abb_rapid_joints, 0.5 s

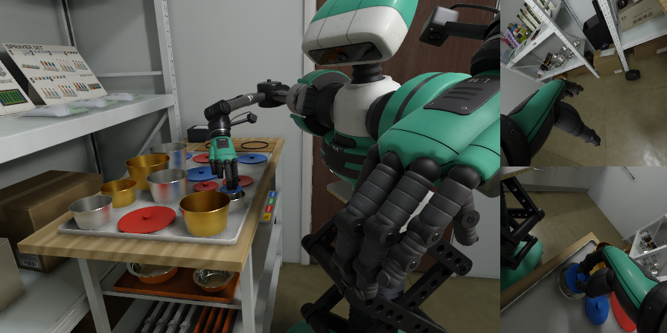R joints 112 85 -105 132 114 -59 -43, 354 -188 79, -2 -1 -100, 13 99 -1, 13, tips 15 31 124, 24 58 125, 7 61 125, -10 43 56, -22 41 51. L joints -14 69 72 120 86 -103 11, 350 459 268, 0 0 -100, -100 0 0, 96, tips 15 12 123, 21 -106 124, 4 -106 125, -13 -107 122, -28 -104 102. Torso joints 210. Base. Camera 528 629 414, -26 -91 -32, -96 29 -4
T_ROB_R: MoveAbsJ [112.4,84.8,-105.2,131.5,114.1,-59.5,-43.1], vmax, fine, tool0;
T_ROB_R: g_MoveTo 13.1;
T_ROB_R: Set_thumb [14.9,31.3,124.3];
T_ROB_R: Set_index [24.0,58.1,125.4];
T_ROB_R: Set_middle [6.5,60.6,124.5];
T_ROB_R: Set_ring [-9.7,43.4,55.5];
T_ROB_R: Set_little [-22.0,41.5,51.2];
T_ROB_L: MoveAbsJ [-14.3,69.4,72.2,120.1,86.3,-103.4,10.7], vmax, fine, tool0;
T_ROB_L: g_MoveTo 96.0;
T_ROB_L: Set_thumb [15.0,12.0,123.1];
T_ROB_L: Set_index [21.1,-105.7,124.2];
T_ROB_L: Set_middle [4.0,-106.2,125.3];
T_ROB_L: Set_ring [-12.6,-106.9,121.5];
T_ROB_L: Set_little [-28.2,-104.4,102.2];
Set_torso [210.2];
Set_base [0.0,0.0,0.0];

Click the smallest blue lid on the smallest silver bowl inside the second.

T_ROB_R: MoveAbsJ [108.9,84.4,-107.0,131.0,111.2,-55.8,-44.9], vmax, fine, tool0;
T_ROB_R: g_MoveTo 0.0;
T_ROB_R: Set_thumb [16.9,42.3,121.3];
T_ROB_R: Set_index [22.6,52.4,123.4];
T_ROB_R: Set_middle [6.3,55.7,122.6];
T_ROB_R: Set_ring [-9.9,42.8,55.7];
T_ROB_R: Set_little [-21.4,40.7,51.8];
